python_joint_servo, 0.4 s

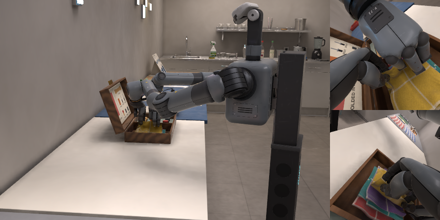R joints 53 58 -50 93 110 -78 -70, 551 -165 920, 1 0 -100, -30 96 0, 0, tips 17 43 121, 24 57 124, 6 55 124, -14 43 57. L joints 66 11 -52 64 70 -62 -20, 632 -142 924, -1 -1 -100, -29 96 0, 0, tips 18 -43 121, 24 -58 125, 6 -54 123, -14 -43 57. Torso joints 662. Base. Camera -209 1616 1415, 37 -91 -21, -93 -38 1
right.servo_j([0.919, 1.009, -0.869, 1.616, 1.918, -1.359, -1.219])
right.gripper.move(0.000)
right.move_thumb(0.017, 0.043, 0.121)
right.move_index(0.024, 0.057, 0.124)
right.move_middle(0.006, 0.055, 0.124)
right.move_ring(-0.014, 0.043, 0.057)
left.servo_j([1.145, 0.195, -0.899, 1.115, 1.226, -1.079, -0.344])
left.gripper.move(0.000)
left.move_thumb(0.018, -0.043, 0.121)
left.move_index(0.024, -0.058, 0.125)
left.move_middle(0.006, -0.054, 0.123)
left.move_ring(-0.014, -0.043, 0.057)
torso.move(0.662)
base.move(0.000, 0.000, 0.000)

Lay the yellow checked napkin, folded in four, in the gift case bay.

right.servo_j([0.903, 1.004, -0.869, 1.573, 1.913, -1.365, -1.267])
right.move_thumb(0.019, 0.061, 0.113)
right.move_index(0.023, 0.045, 0.120)
right.move_middle(0.006, 0.045, 0.119)
right.move_ring(-0.013, 0.043, 0.057)
left.servo_j([1.164, 0.137, -0.909, 1.023, 1.226, -1.043, -0.374])
left.move_thumb(0.020, -0.061, 0.113)
left.move_index(0.023, -0.044, 0.120)
left.move_middle(0.006, -0.045, 0.119)
left.move_ring(-0.013, -0.043, 0.057)
